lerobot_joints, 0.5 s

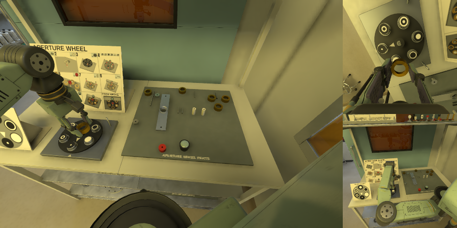R joints -71 103 74 111 72 99 100, 651 101 911, 0 -1 -100, 61 -80 1, 41. Torso joints 582. Base. Camera 225 -38 1310, 59 -32 -74, -48 -88 0
{"j1.pos": -71.4, "j2.pos": 102.5, "j3.pos": 74.4, "j4.pos": 111.4, "j5.pos": 72.1, "j6.pos": 99.1, "j7.pos": 99.5, "grip.pos": 34, "t1.pos": 581.7, "forward.pos": 0.0, "left.pos": 0.0, "turn_left.pos": 0.0}

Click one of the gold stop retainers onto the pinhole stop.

{"j1.pos": -78.5, "j2.pos": 100.2, "j3.pos": 78.0, "j4.pos": 110.8, "j5.pos": 75.9, "j6.pos": 97.4, "j7.pos": 124.6, "grip.pos": 26, "t1.pos": 582.0, "forward.pos": 0.1, "left.pos": 0.0, "turn_left.pos": 0.0}
